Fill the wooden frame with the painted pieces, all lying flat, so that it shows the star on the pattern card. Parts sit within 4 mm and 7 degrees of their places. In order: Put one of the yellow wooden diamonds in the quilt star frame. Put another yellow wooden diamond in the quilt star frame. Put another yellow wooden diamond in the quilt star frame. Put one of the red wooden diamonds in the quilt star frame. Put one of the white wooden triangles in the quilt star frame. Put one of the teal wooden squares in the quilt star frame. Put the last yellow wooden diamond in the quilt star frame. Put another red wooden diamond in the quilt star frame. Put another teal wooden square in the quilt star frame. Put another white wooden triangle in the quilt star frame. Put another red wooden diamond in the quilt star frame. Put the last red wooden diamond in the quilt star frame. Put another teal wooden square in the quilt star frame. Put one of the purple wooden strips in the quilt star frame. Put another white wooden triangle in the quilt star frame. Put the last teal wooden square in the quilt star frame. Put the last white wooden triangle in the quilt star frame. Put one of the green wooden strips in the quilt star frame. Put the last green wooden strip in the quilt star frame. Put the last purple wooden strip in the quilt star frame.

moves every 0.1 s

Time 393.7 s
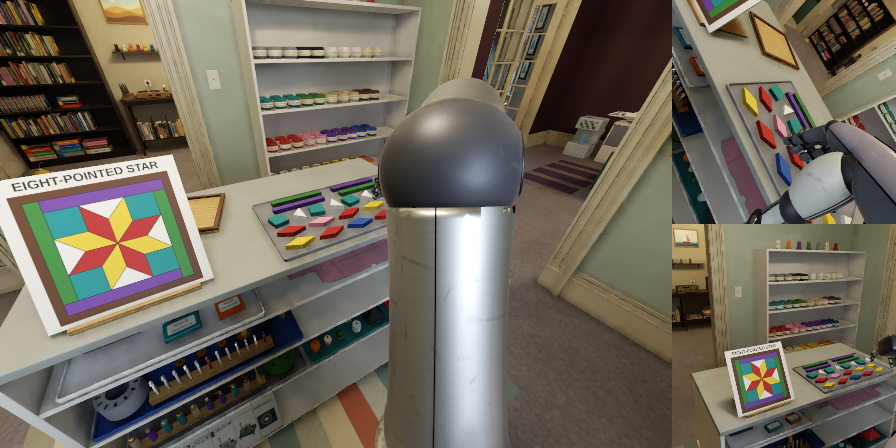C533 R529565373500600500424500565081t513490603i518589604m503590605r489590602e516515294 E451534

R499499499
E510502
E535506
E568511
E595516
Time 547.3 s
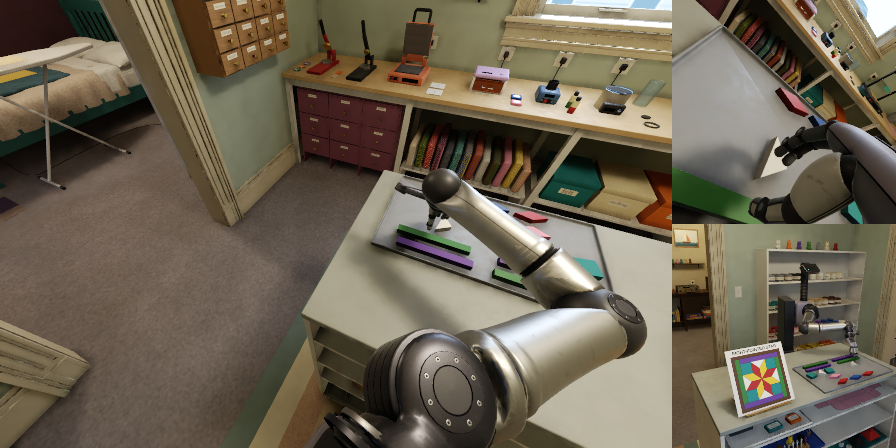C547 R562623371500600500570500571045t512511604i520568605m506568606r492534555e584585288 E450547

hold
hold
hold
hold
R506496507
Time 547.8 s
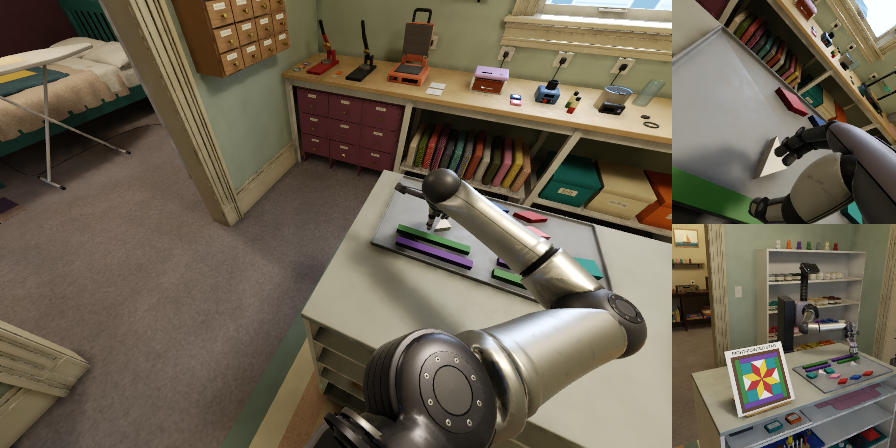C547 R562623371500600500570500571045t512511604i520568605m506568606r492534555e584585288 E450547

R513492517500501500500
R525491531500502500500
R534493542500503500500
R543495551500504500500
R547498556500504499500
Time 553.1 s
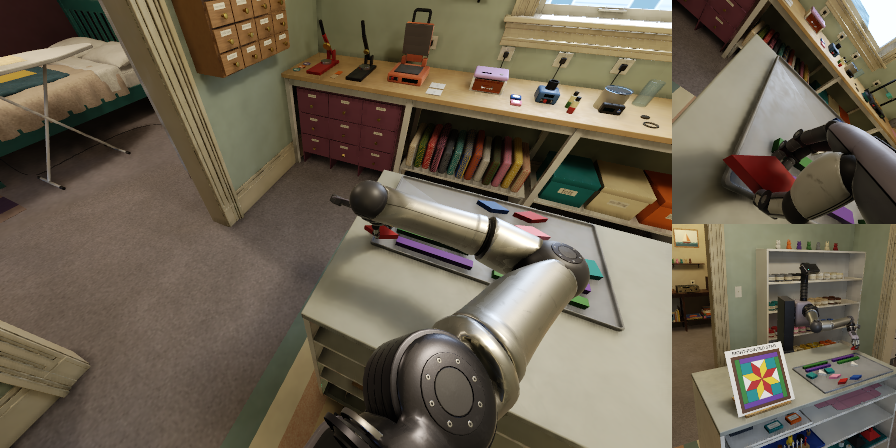C547 R525622361501600501568499573030t513518604i520560606m505560605r491536547e576582306 E450547

R482504488
hold
hold
hold
hold
B499500500
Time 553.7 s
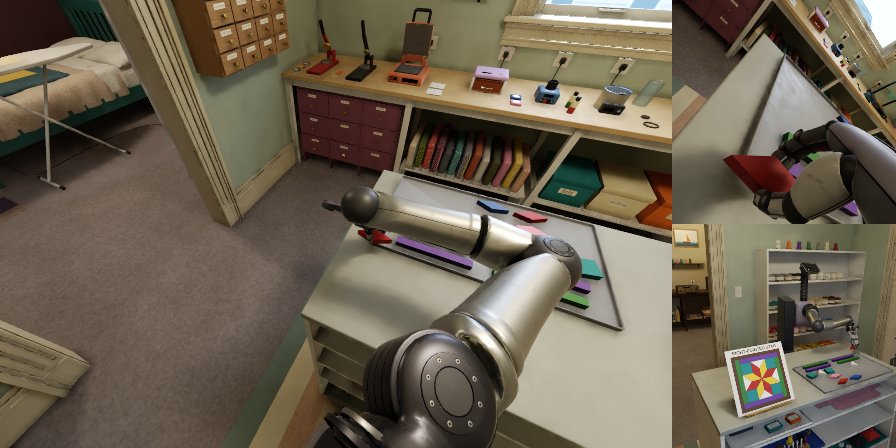C547 R522623358500600500567500574030t513518604i520560606m505560605r491536547e574581308 E450547

B495499500
R499499499 B488497500
B482495500
B476493500
B470492500
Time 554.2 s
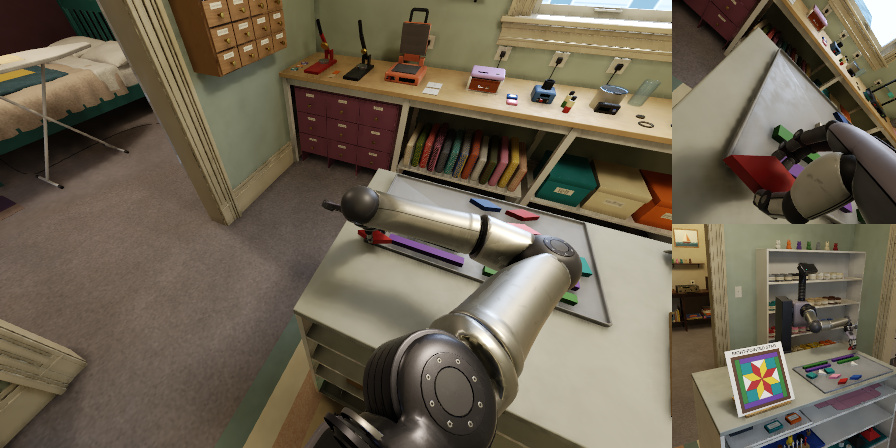C547 R522623358500600500567500574030t513518604i520560606m505560605r491536547e575581308 E450547

B464491500
B459489500
B454488500
B449487500
B445486500
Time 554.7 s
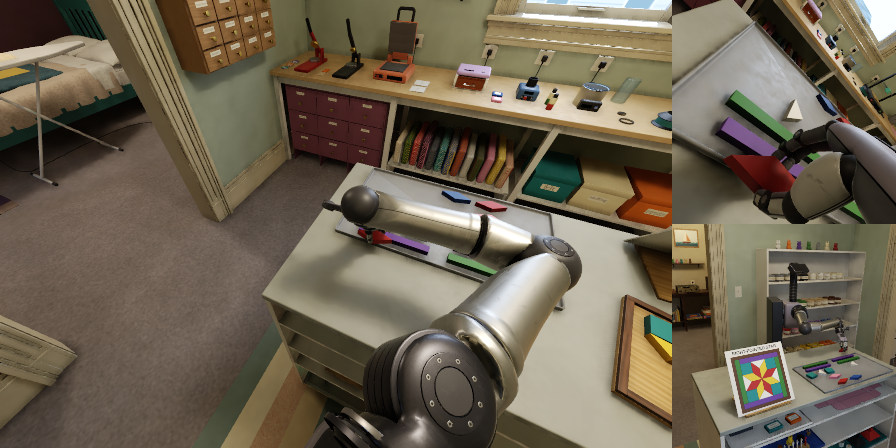C547 R522623358500600500567500574030t513518604i520560606m505560605r491536547e575581308 E450547

B441484500
B437483500
B434483501
B431482501
B429481500
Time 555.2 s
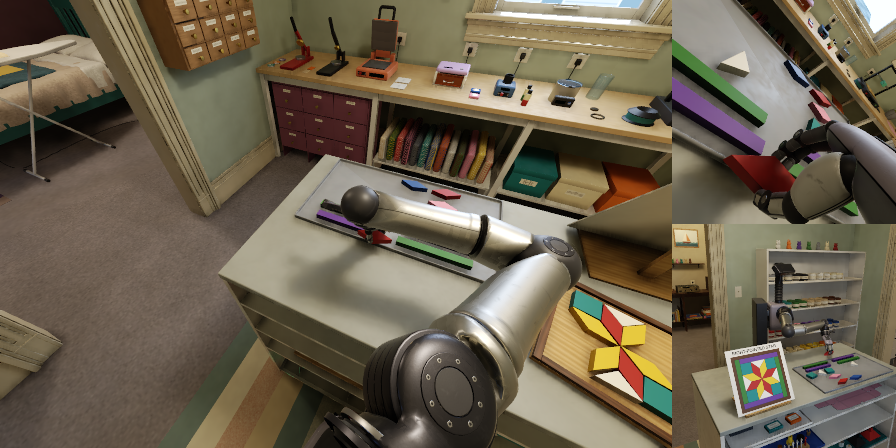C547 R522623358500600500567500574030t513518604i520560606m505560605r491536547e574581308 E450547

B427481500
B427481500
B426481500
B426481500
B426481500
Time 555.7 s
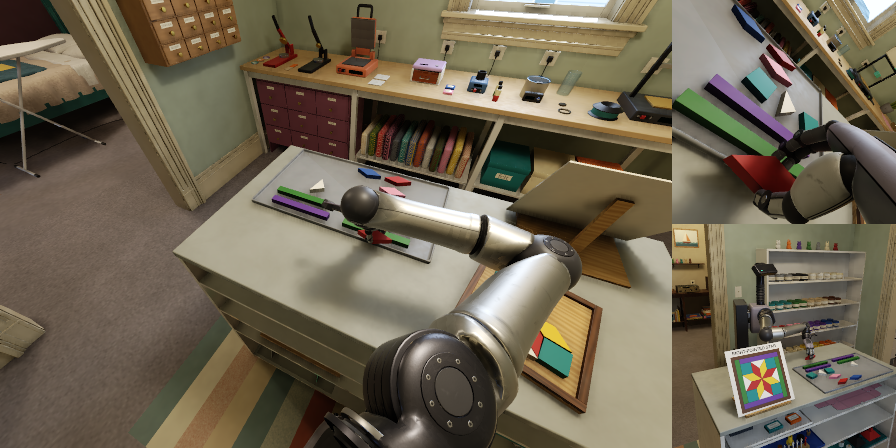C547 R522623358500600500567500574030t513518604i520560606m505560605r491536547e574581308 E450547

Rt499514497 B427481500
B429481500
B431481500
B433482500
B436483500
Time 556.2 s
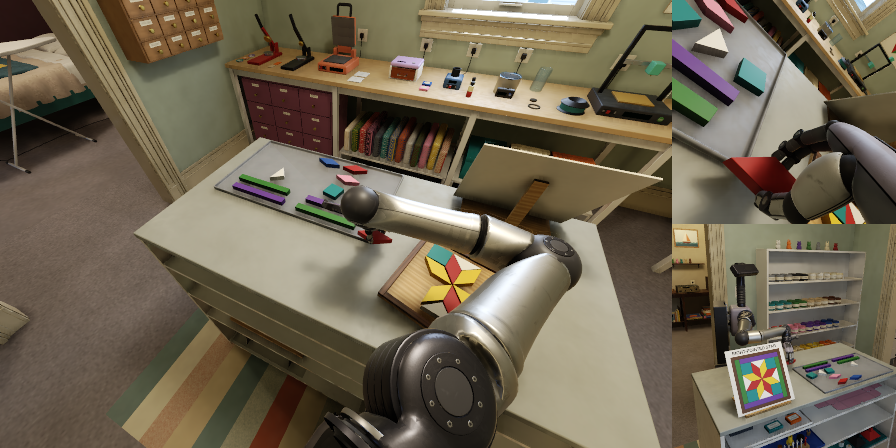C547 R521623358500600500567500574030t511518604i520560606m505560605r491536547e574581308 E450547

B440485500
B444486501
B448487501
Rt502514497m500491497 B453487500
B458489500
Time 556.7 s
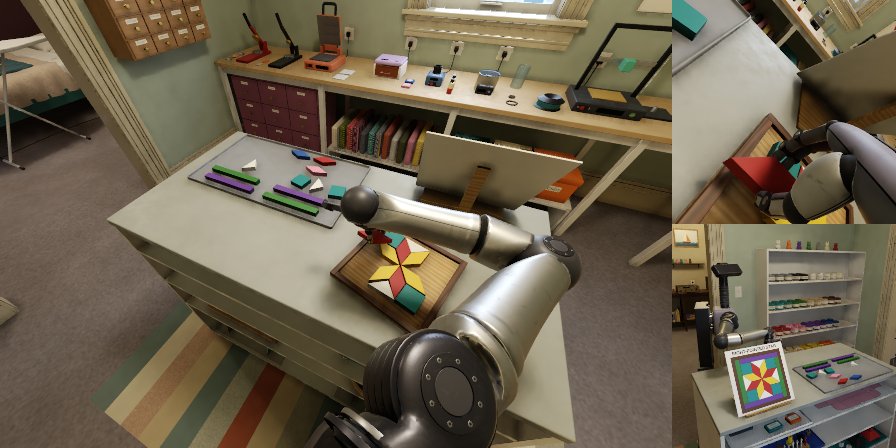C547 R521623358500600500567500574030t511518604i520560606m505560605r491536547e574581309 E450547

B464490500
B469492500
B475493500
B481495500
B487497500
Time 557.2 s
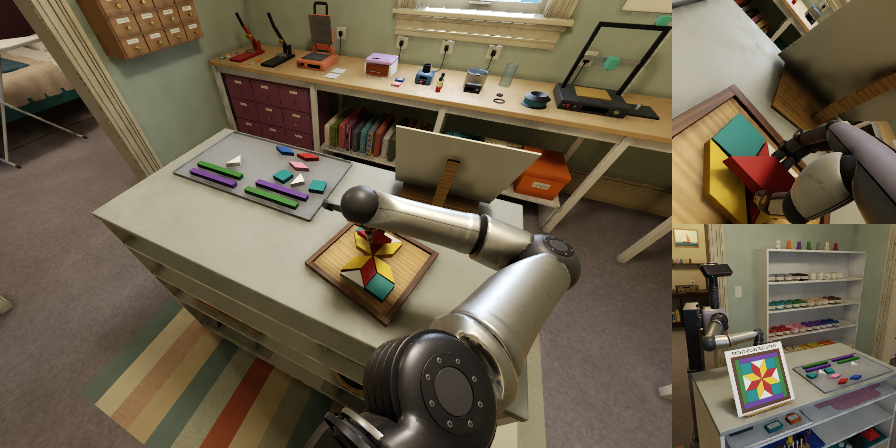C547 R521623358500600500567500574030t512518604i520560606m506560605r491536547e574581309 E450547

B493499500
hold
hold
hold
hold
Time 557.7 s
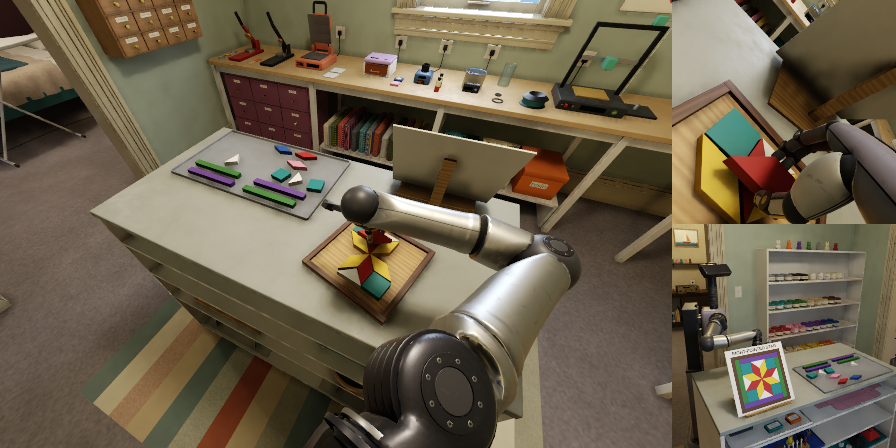C547 R522623358500600500567500574030t512518604i520560606m506560605r491536547e574581308 E450547

hold
R491497496
R480496494500499500500
R468497490500498500500
R461499488500497500500
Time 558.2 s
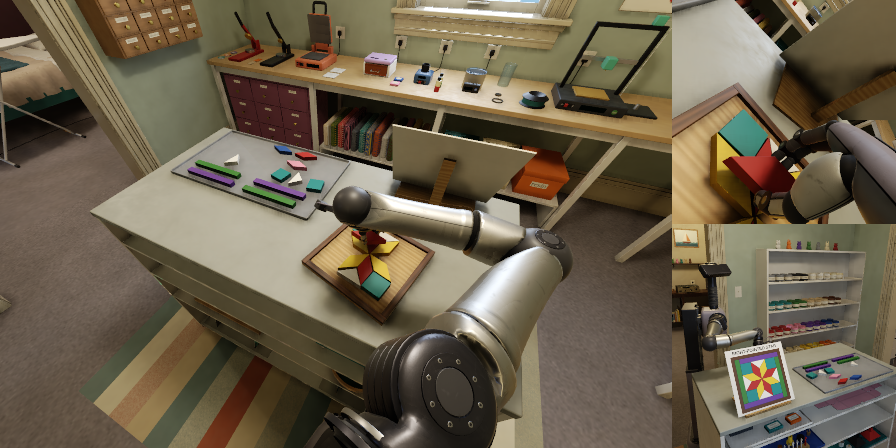C547 R516622357500600500566500575030t512518604i520560606m506560605r491536547e571580312 E450547

R463503488
R470505490500498500500
R482505494
hold
hold
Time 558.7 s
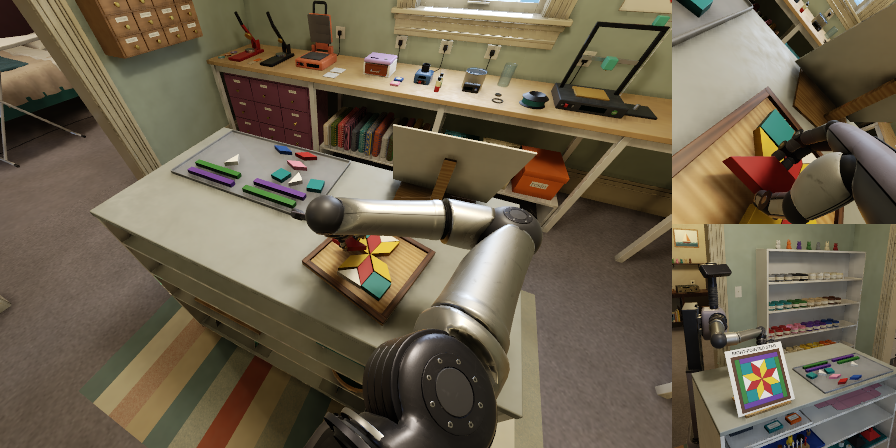C547 R505624353500600500565500576030t512518604i520560606m506560605r491536547e564577320 E450547

hold
R499503500500501500500t502514497i499493498
R498506500
R498510500
R499510500500501500500
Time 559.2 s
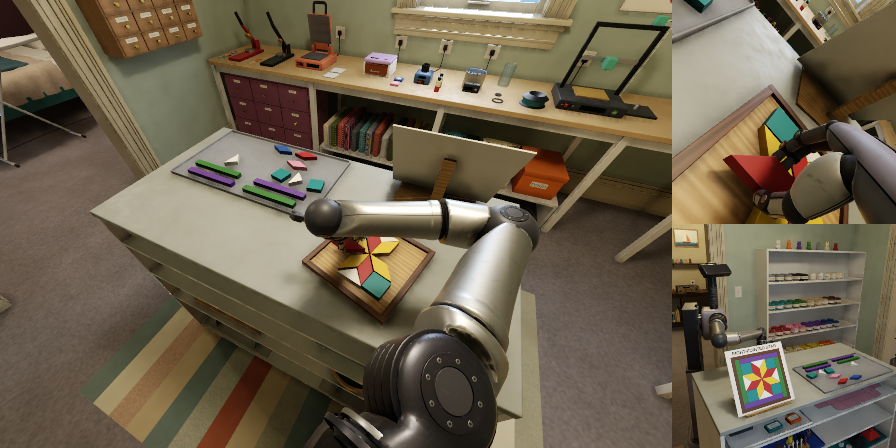C547 R505626353500600500565500576030t513518604i519560605m506560605r491536547e563577320 E450547

R502507499
R505504498
R506501497
R506500497t501511498i500495499m500494498
R503499497t500504500i500498500m500498500
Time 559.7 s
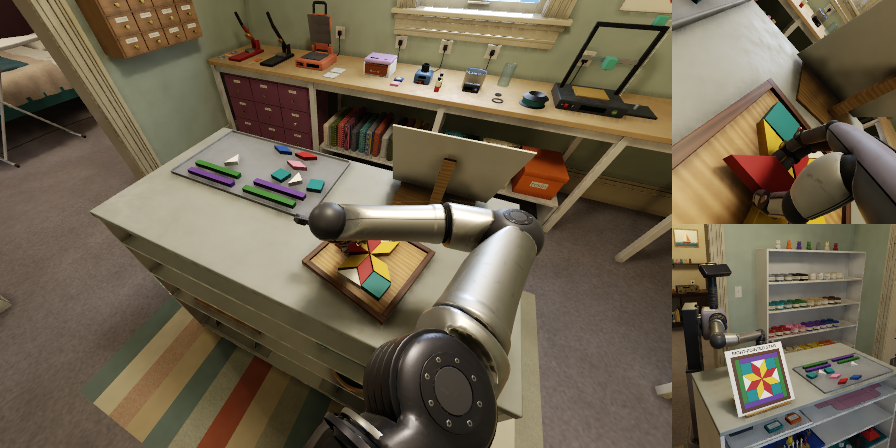C547 R507628353500600500566500575030t513517605i520560605m506560605r491536547e565578319 E450547

Rt500499500i500501500m500501500
R500499499t500498500i500502500m500502500
Ri500502500m500502500
hold
hold
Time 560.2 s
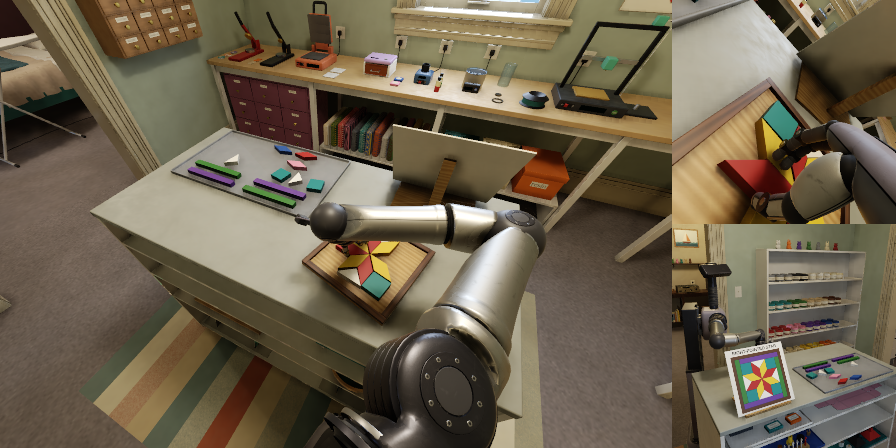C547 R507628353500600500566500575035t513515605i520562605m506562605r491536547e565578318 E450547

Rm500501500r500499504
Ri500501500
Rr500499504
Rr501499504
Rt499500500r501499504
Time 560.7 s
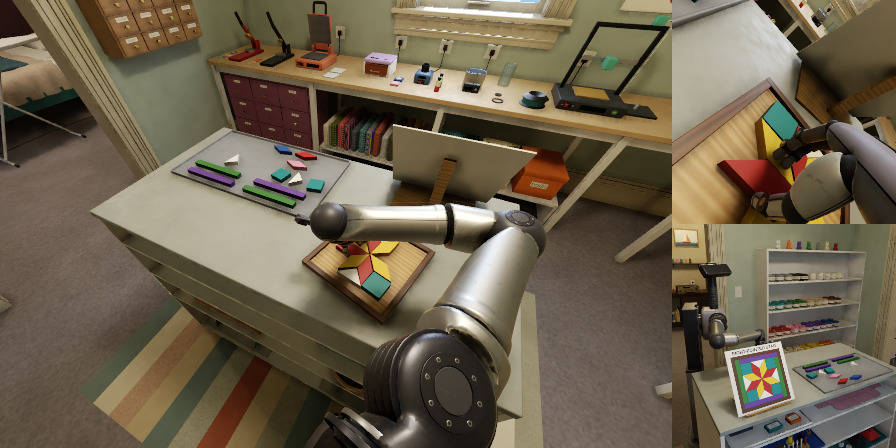C547 R507628353500600500566500575036t513515605i520563605m506563605r492534553e565578318 E450547

R499499499t499497500i500504500m499504500
R499497499r500500502
R500493500t500497500
R504488503t500497500i500502500m500503500
R510484507i500502500
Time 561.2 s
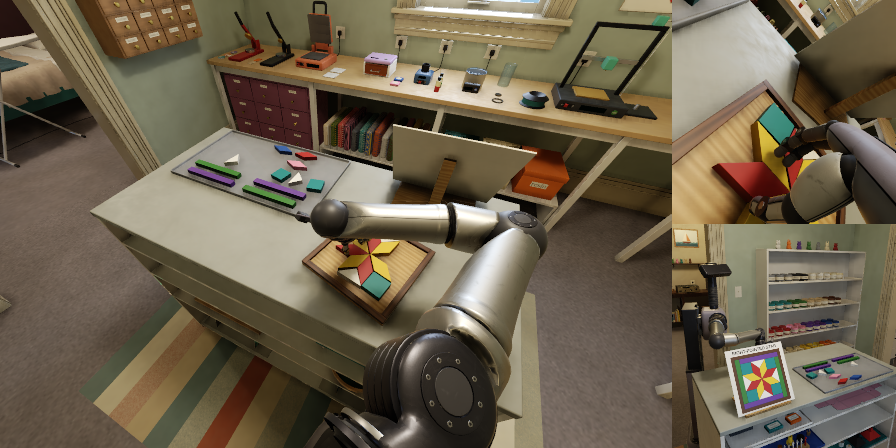C547 R508625353500600500566500575044t512511605i520567605m505568605r492534555e566578318 E450547

R521484515
R531486523500499500500
R541490532
R547495536
R548499536
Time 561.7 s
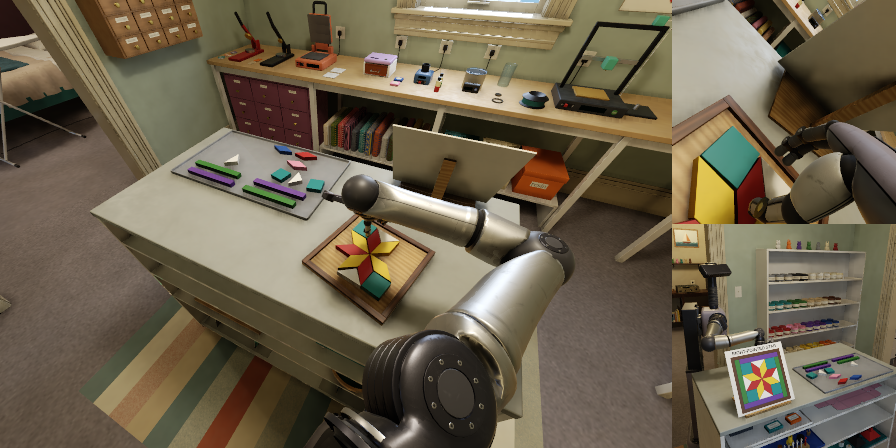C547 R521621364500600499565501576046t512511605i520568605m505569605r492534555e573581310 E450547

R543502532
R534504525501499500500
R524505518
R514504510
hold
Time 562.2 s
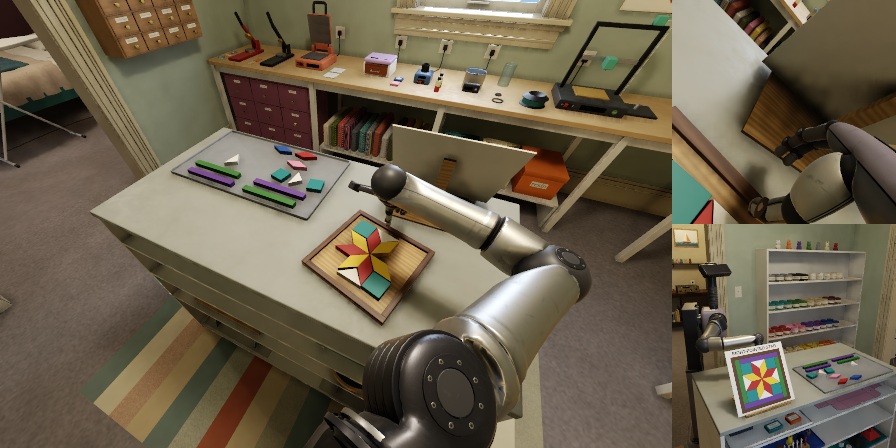C547 R536623375500600500564500576046t512511605i520568605m505569605r492534555e576583305 E450547

hold
hold
hold
B504501500
B511503500
B520506500
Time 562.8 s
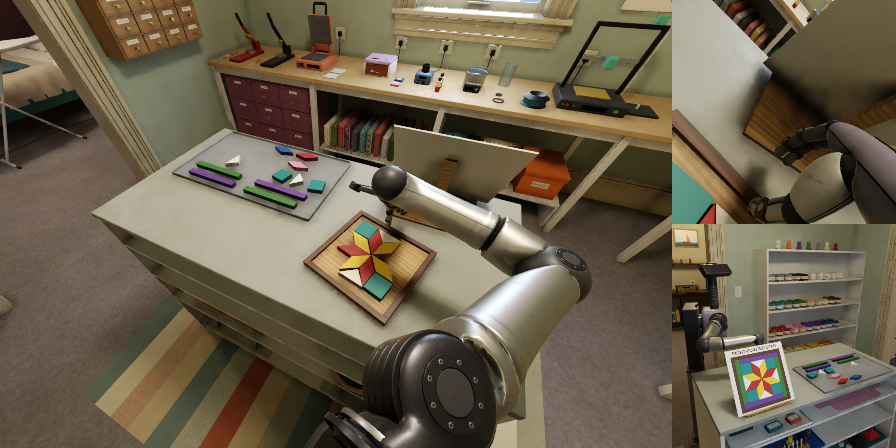C547 R535623375499600500564500576046t512511605i520568605m505569605r492534555e576583304 E450547

B529508500
B537510499
B544512499
B550514499
B556516500
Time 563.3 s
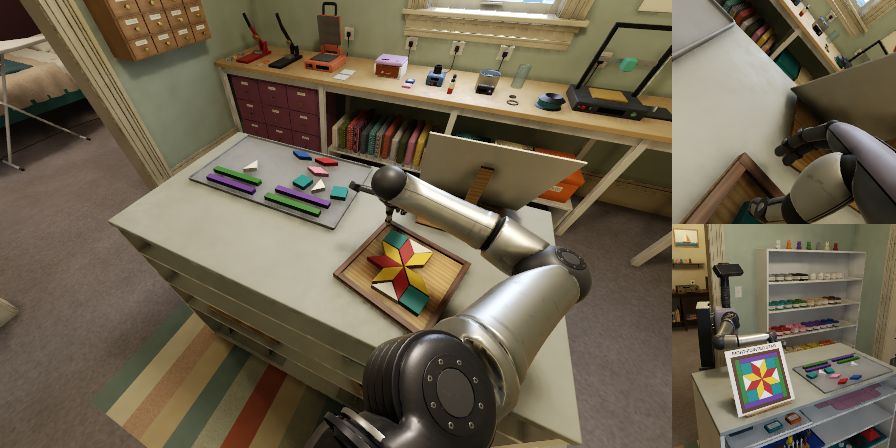C547 R536623375500600500564500576046t512511605i520568605m505569605r492534555e579583303 E450547

B561517499
B565518499
B568519499
B570520500
B571520499
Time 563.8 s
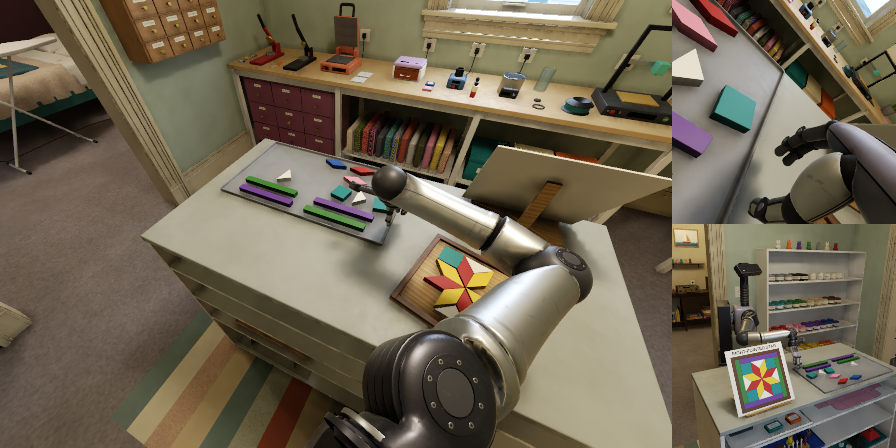C547 R536623375500600500564500576046t512511605i520568605m505569605r492534555e580583303 E450547

B571519499
B570519499
B567519499
B564518499
B560517500
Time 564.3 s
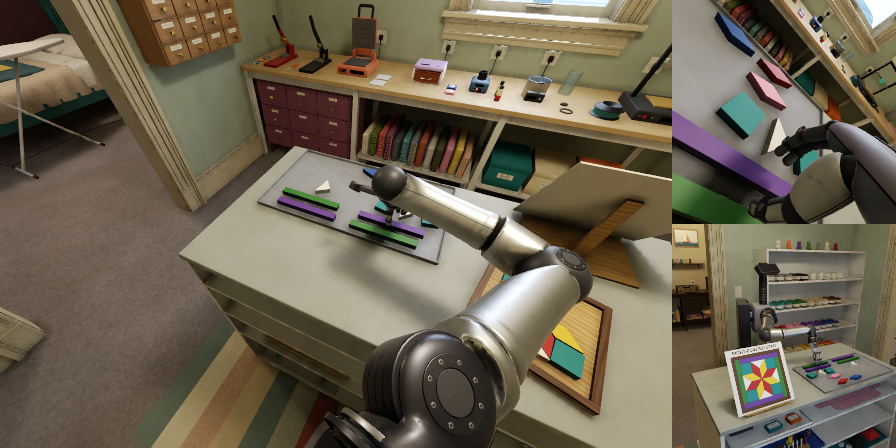C547 R536623375500600500564500576046t512511605i520568605m505569605r492534555e580583303 E450547

B555515500
B549513499
B542511499
R501499499 B535510500
R501499498500500500500 B527508500
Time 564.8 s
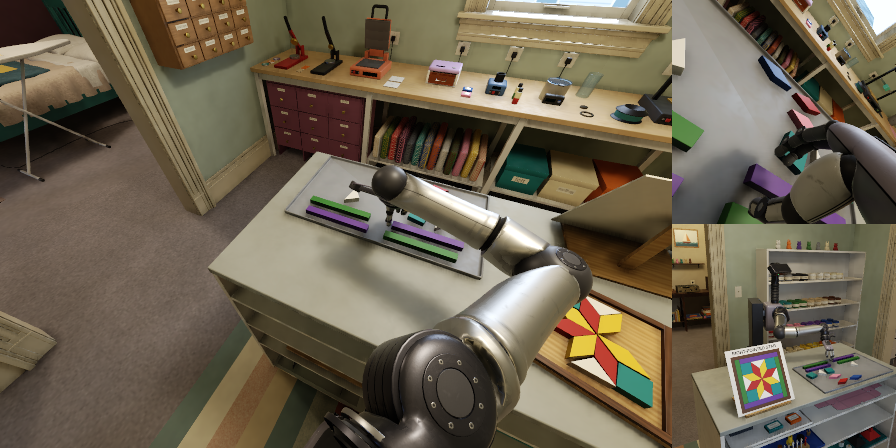C547 R536623375500600500564500576046t512511605i520568605m505569605r492534555e579583303 E450547

B519505500
B510503500
R501499499
hold
hold
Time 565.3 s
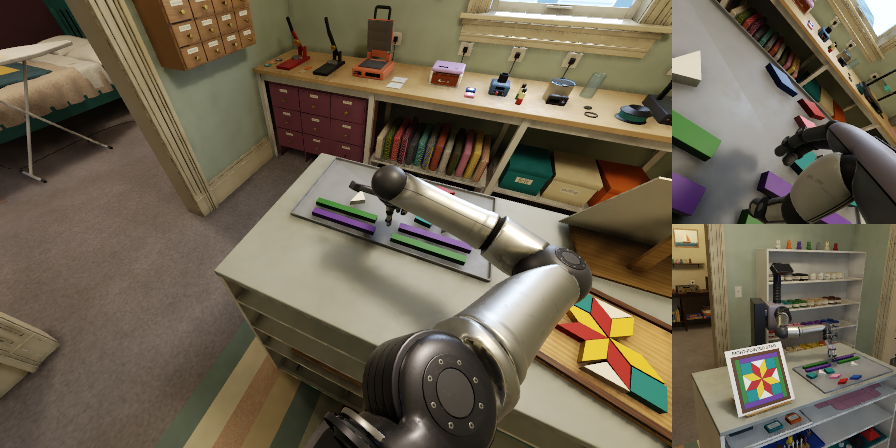C547 R536623375500600500565500576046t512511605i520568605m505569605r492534555e576583305 E450547

hold
hold
hold
hold
R507495506
R516491514
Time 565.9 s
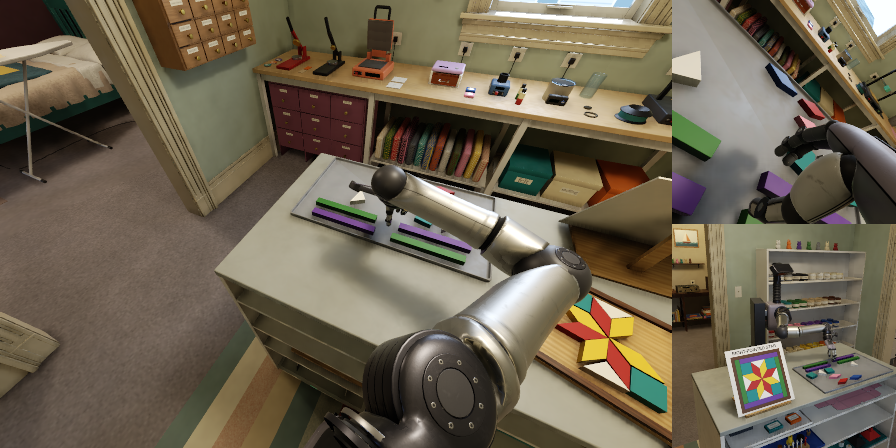C547 R536622375500600500564500576046t512511605i520568605m505569605r492534555e577583305 E450547

R529490525
R540491534500499500500
R549494542
R555495548
R559498551501499499500
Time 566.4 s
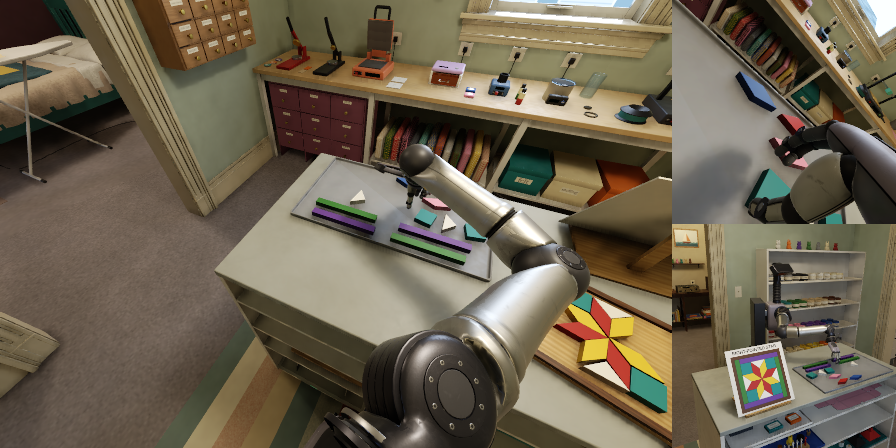C547 R553619390499600499564501577046t512511605i520568605m505569605r492534555e576582306 E450547

R559500551
R556503548501498499500
R550505543
R539507534
R528508525
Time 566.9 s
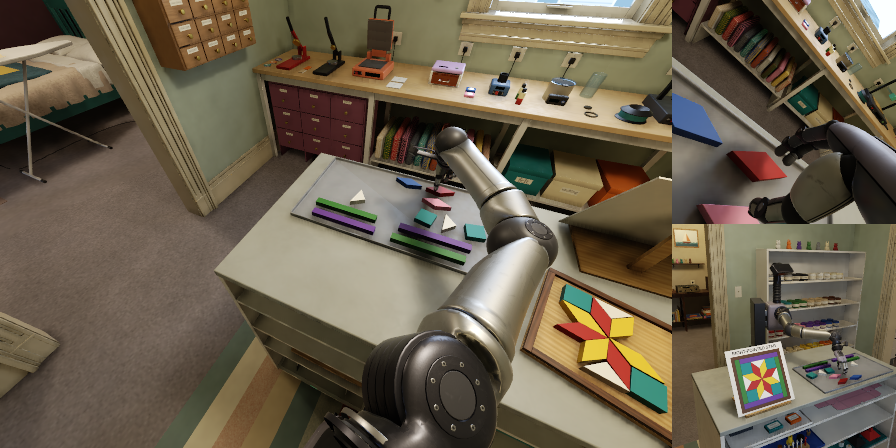C547 R576621410499600499562501578046t512511605i520569605m505569605r492534555e567578316 E450547

R516505514
hold
R502500501
hold
hold
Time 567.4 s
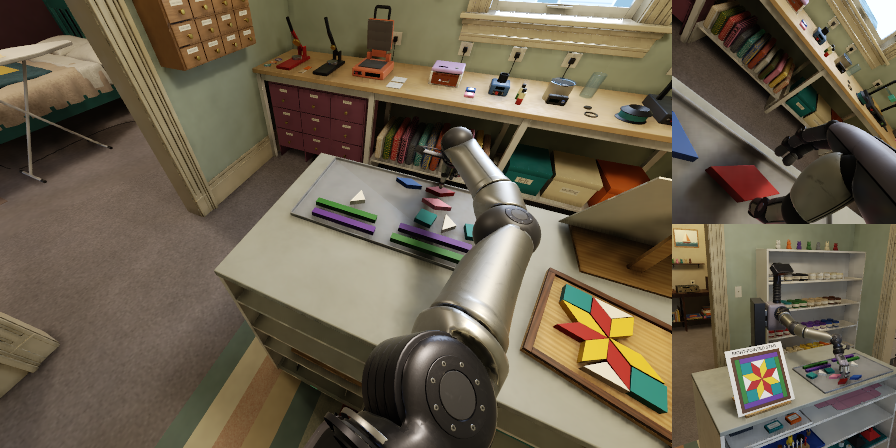C547 R581623414500600500562500578046t512511605i520569605m505569605r492534555e563577320 E450547

R499505499
R499512499
R499518498
R499520498t500503500i500497500m500497500
R499518498t500505500i500498500
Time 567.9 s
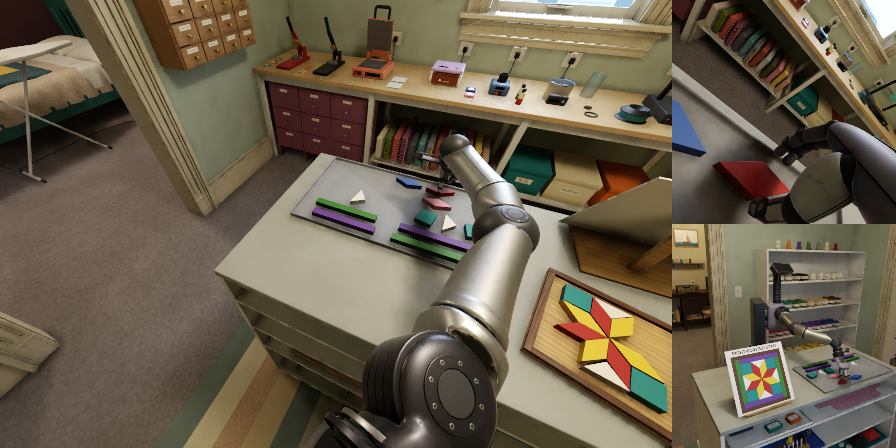C547 R581628414500600500562500578045t512511605i520568605m505568605r492534555e563577320 E450547

R499513499t500504500i500497500m500497500
R499507499t500505500i500495500m500495500
Rt500505500i500495500m500495500
Ri500495500m500495500
Rt500505500i500495500m500495500
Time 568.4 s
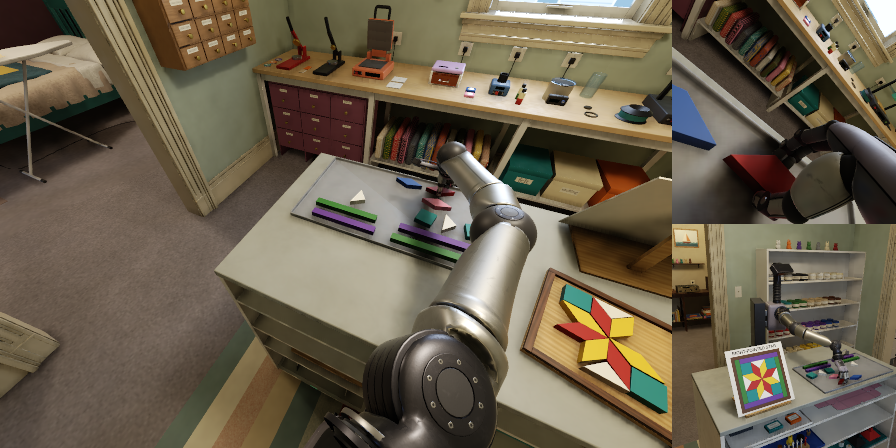C547 R581632414500600500562500578033t513517605i520562605m505562606r492534555e563577320 E450547

Rt500502500i500499500m500498500
Rt501508498i500497499m500497498r500500499
Rt501514497i499495499m500495498r500500497
R499497499t501515496i499494498m500493497
R499489499t501515497i499492499m500492498
R497480497r500500498
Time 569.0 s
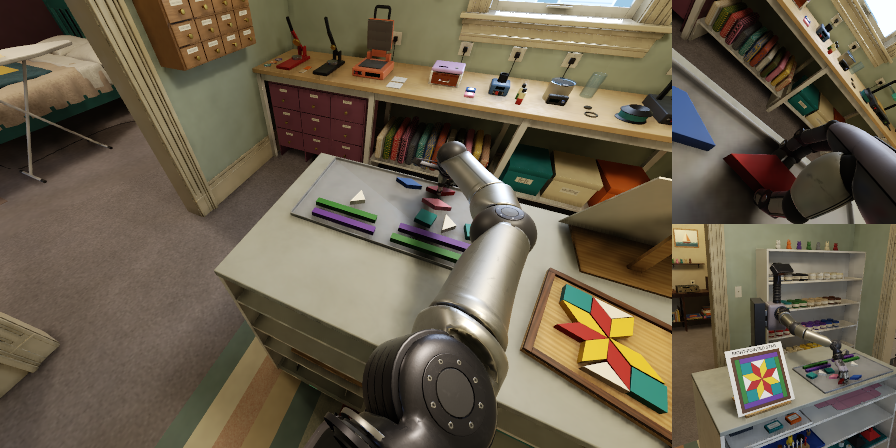C547 R581632414500600500562500578030t513519604i520561605m505561605r492534553e563577320 E450547

R489473488500497501500r500500498
R480472476500494500500r500500498
R469477461500490500500
R461483451501488499500t501515496r500500498
R455490444500486500500
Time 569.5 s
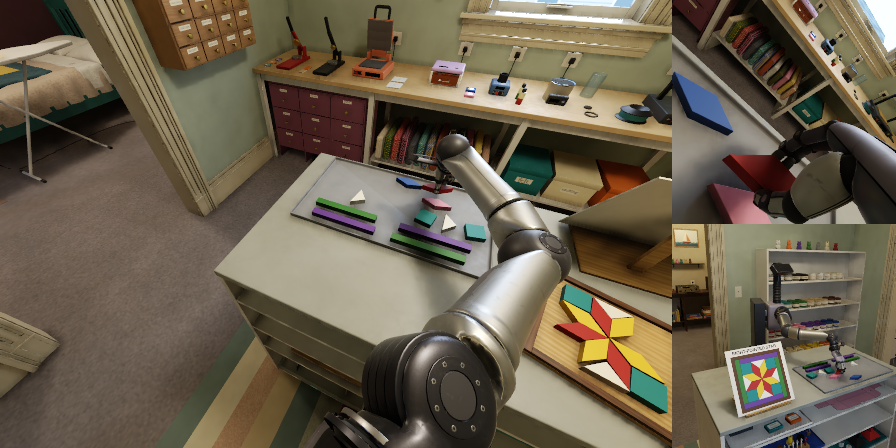C547 R572622403500600501554500584030t513518605i520561606m505561605r492534550e574582309 E450547

R452495442500485500500
R451499441499485500500r500501498
R451500441499485500500
R451501441499485501500
R452502442499485501500
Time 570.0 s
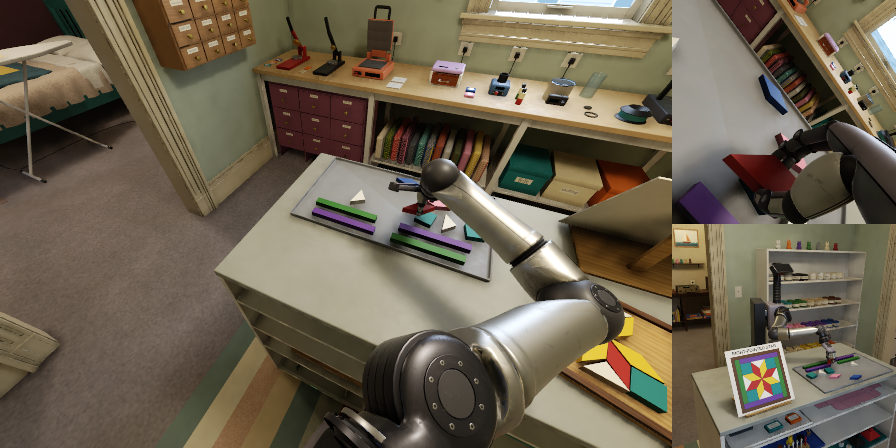C547 R554620381501600501537498593030t513519604i520561606m505561605r492535548e583587291 E450547

R455503447499486501500r500501499
R459504453498488500500
R467505462498490500500
R475506472498493500500
R485505483499496501500
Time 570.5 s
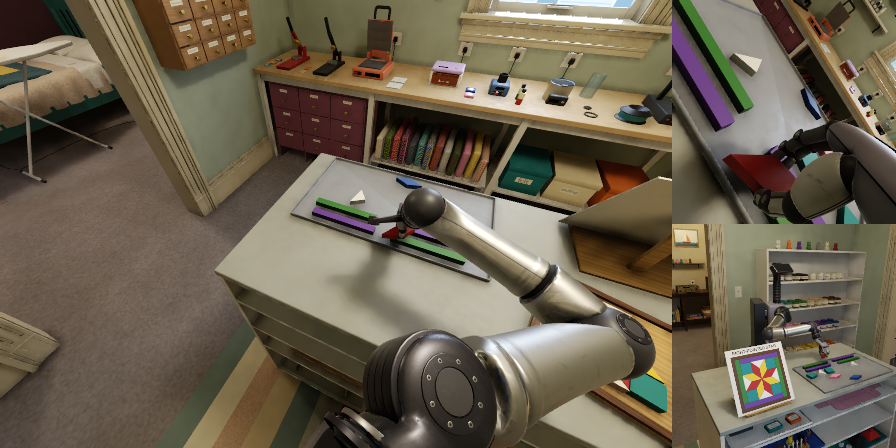C547 R537622361501600501519499598030t513519604i520561606m505561605r492536547e585588283 E450547

hold
hold
hold
hold
hold
B499500499
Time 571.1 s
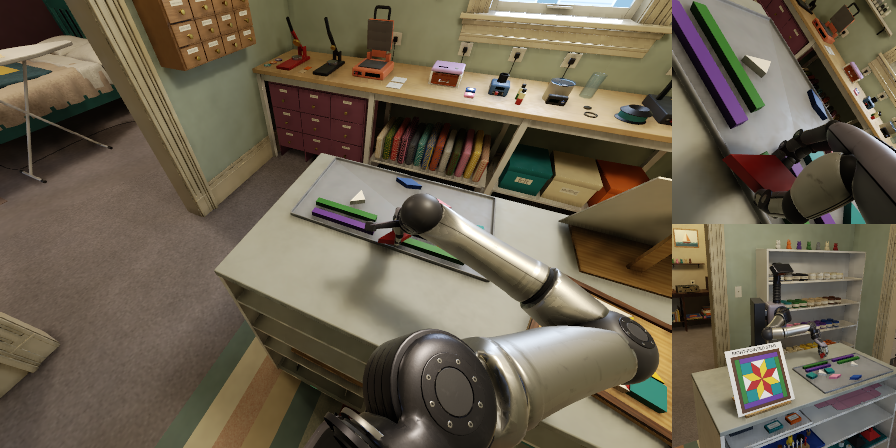C547 R535623358500600500517500599030t513519604i520561606m505561605r492536546e585589282 E450547

B492499490
B479497473
B465496455
B455495443
B451495438
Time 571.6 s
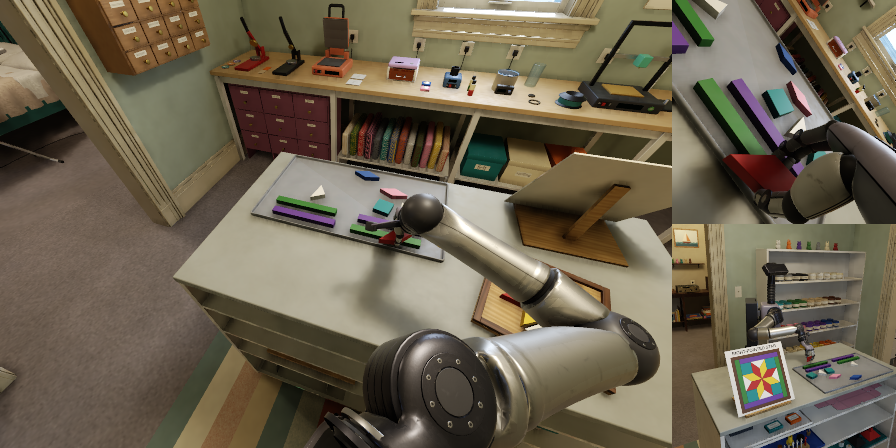C547 R535623358500600500517500598030t513519604i520561606m505561605r492536546e582589285 E450547

B454495440
B462496450
B475497467
B488498484
B491495486
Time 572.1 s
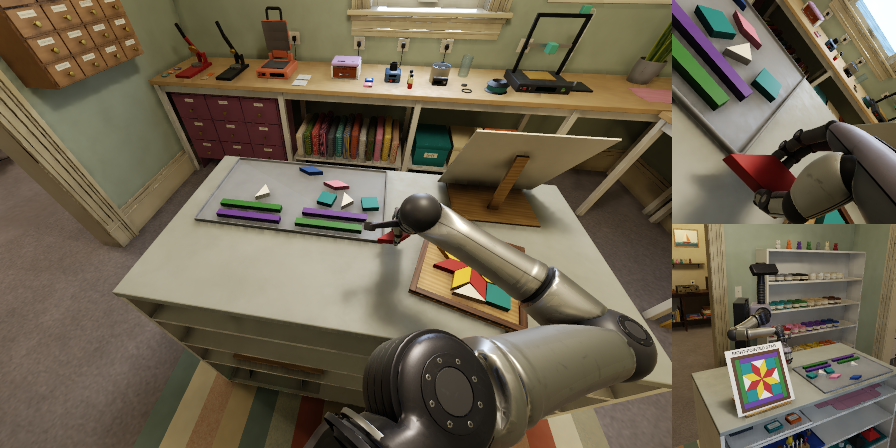C547 R534623358499600500517500599030t513519604i520561606m505561605r492536546e584589284 E450547

B483488473
B471481455
B462477442
B458476438
B461477442
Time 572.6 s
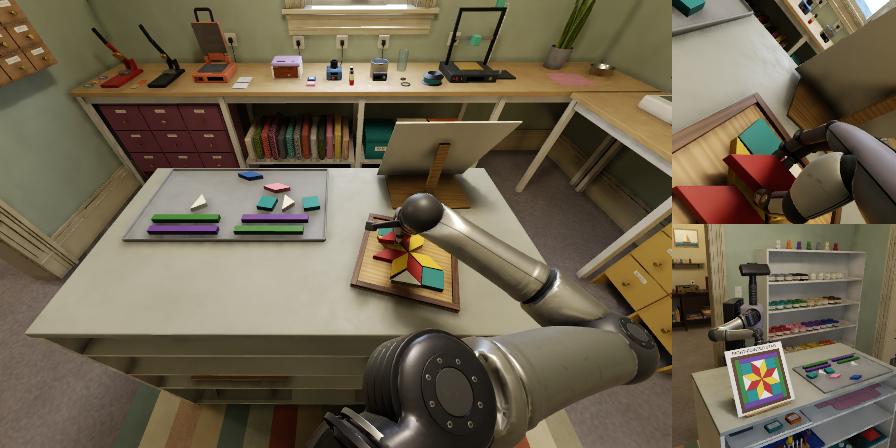C547 R535623358499600500517500598030t513519604i520561606m505561605r492536546e581589284 E450547

B469481452
B480488469
B492495487
hold
hold
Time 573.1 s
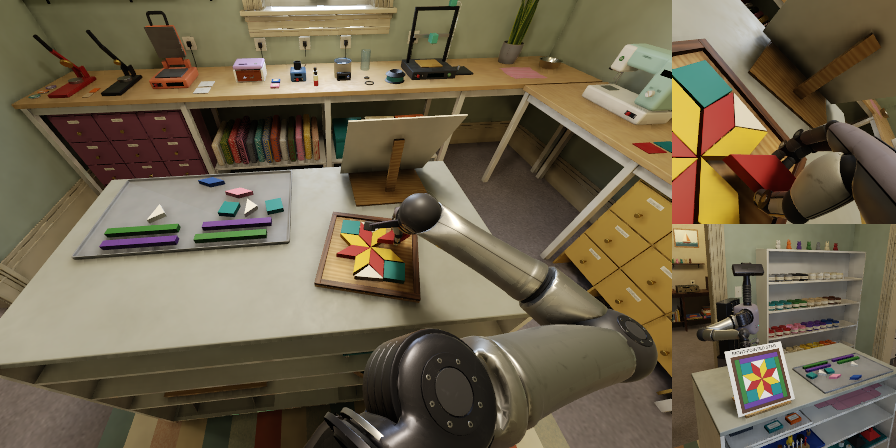C547 R534623358500600500517500599030t513519604i520561606m505561605r492536546e585588283 E450547

hold
hold
hold
hold
hold
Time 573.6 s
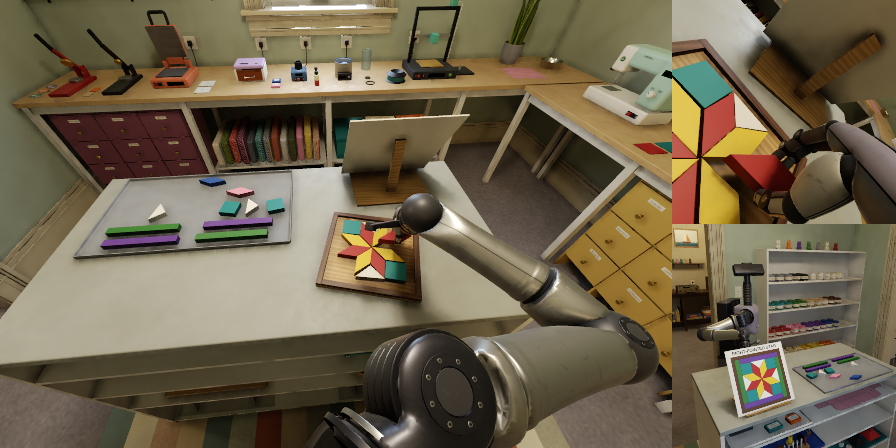C547 R535623358500600500517500599030t513519604i520561606m505561605r492536546e585589282 E450547

R497505501
R496511501
R496514501
R497513500500501500500
R496508499
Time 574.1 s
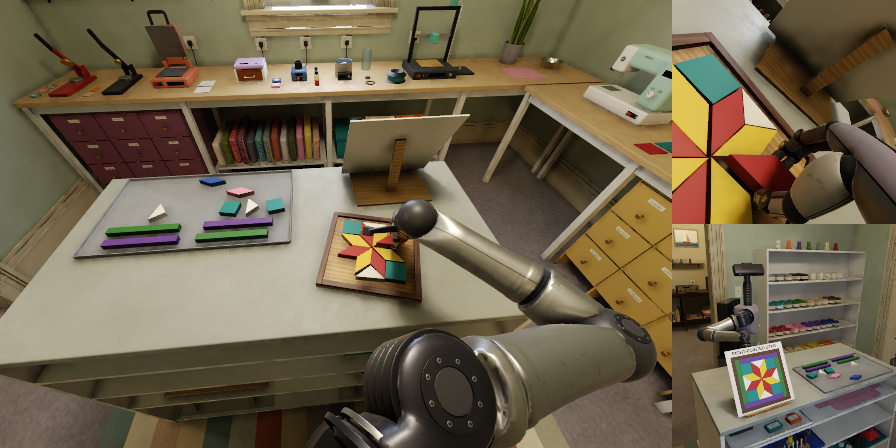C547 R534627358500600500518500598030t513519604i520561606m505561605r492536546e585589283 E450547

R494503498
R493500497
R493500497t500511498i500494499m499495499
R495500498t500504500i500498500m500498500
Rt500499500i500501500m500501500
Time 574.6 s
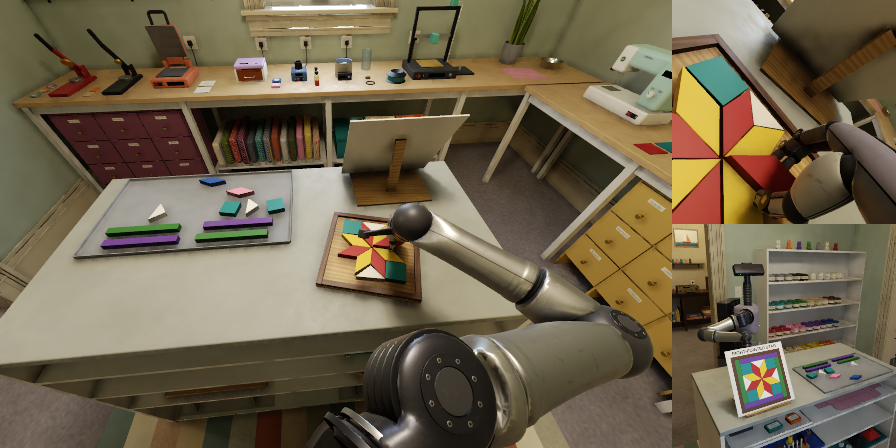C547 R532628357500600500518500598031t512518605i520561606m505561606r492536546e585589284 E450547

R498499499t500498500i500502500m500502500
Rt500498500i500503500m500503500
hold
Rm500500499r500500501
Rm500499500r500499504
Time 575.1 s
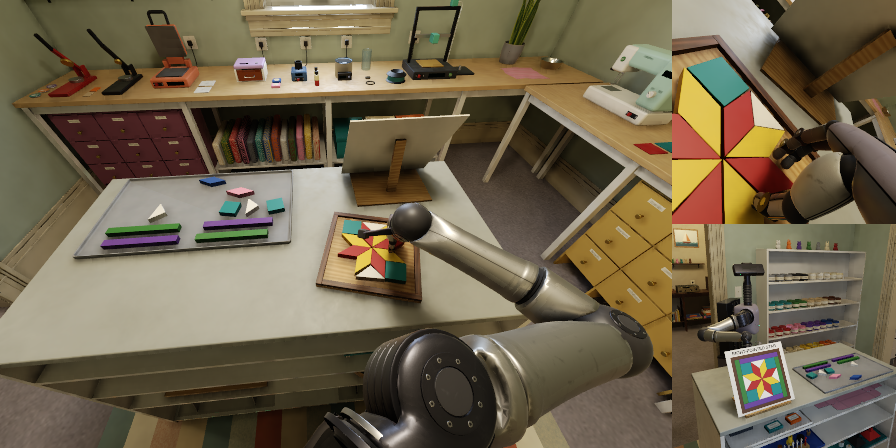C547 R532628357499600500518500598036t512516605i520564606m505564605r492536547e585589284 E450547

Ri500499500r500498505
Rr500498506
Rr500499505
hold
Rr500500502
hold
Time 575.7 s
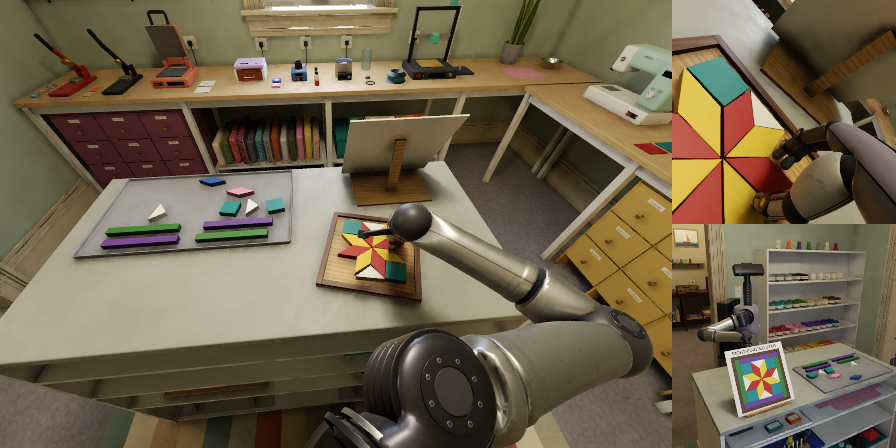C547 R532628357499600500518500598035t512515605i520563606m505563606r492534555e585589284 E450547

R499499500t500497500i500503500m500503500
R499497500t500496500i500504500m500504500
R498493500t500497500i500503500m500503500
R493487502500499500500t500490500i500509500m500510500
R485482506500497499500t500490500i500509500
R472481513500495499500
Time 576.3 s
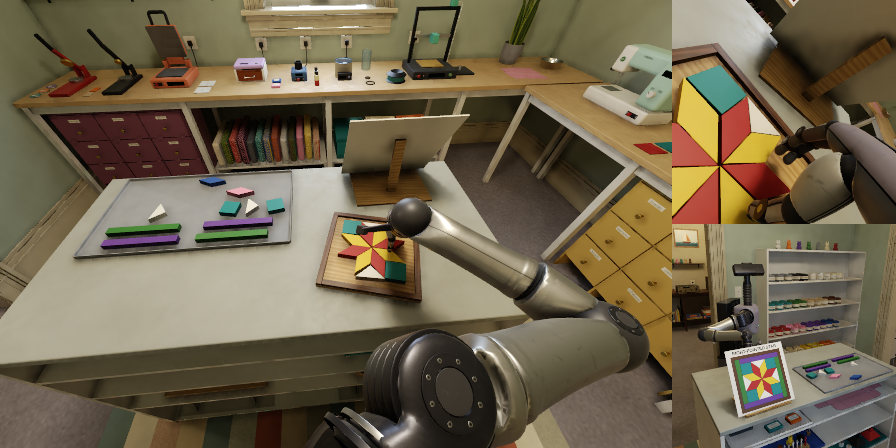C547 R531625358499600500517500598050t512509605i520570606m505571606r492534555e584588286 E450547

R459482520500493499500
R446486527500491500500
R438490530500490500500
R433494532500489500500
R432497532500489500500
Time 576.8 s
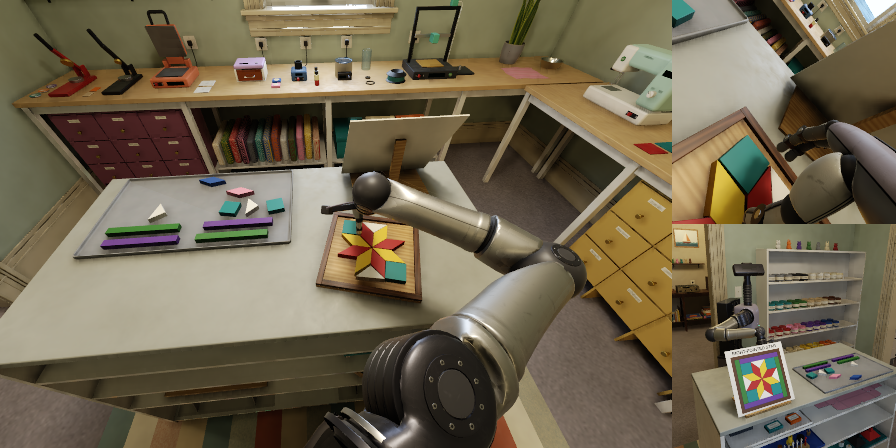C547 R508619369500600500504500600060t512503605i520575606m505575606r492534555e574582309 E450547

R432498532500488500500
R432499532500488501500
R432499532501488501500
R433500533501489501500
R433501533501489500500
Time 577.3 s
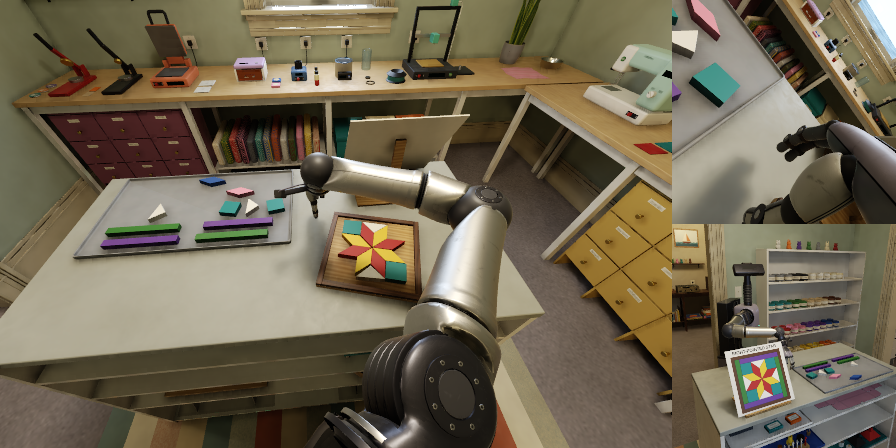C547 R479619383500600499487501599060t512503605i520575606m505575606r492534555e551572328 E450547

R434502532501489500500
R439504529501489500500
R446507525501490501500
R459510520501493501500
R471511514501495501500
